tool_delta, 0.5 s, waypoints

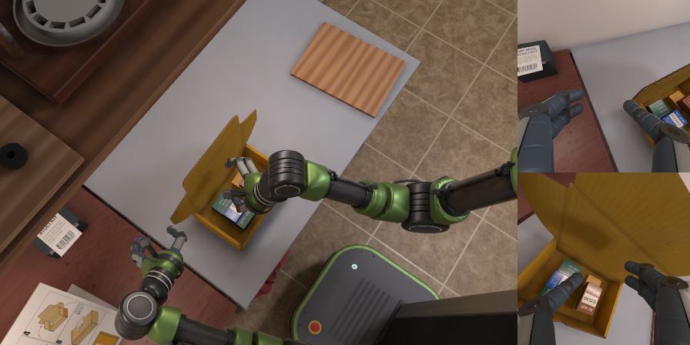R -58 1041 326, -50 71 49, 4 -54 84, 59, tips 0 -38 146, 12 37 147, -12 38 147. L -240 1067 191, -31 68 66, 90 -1 44, 55, tips 0 37 145, 12 -36 147, -12 -36 146. Base. Camera 1994, 0 95 31, 100 0 0

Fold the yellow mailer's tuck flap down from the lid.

R537590457459531413499t500500500i500500500m500499500 L500500500500500500501t500500500i500500500m500500501 B500500500
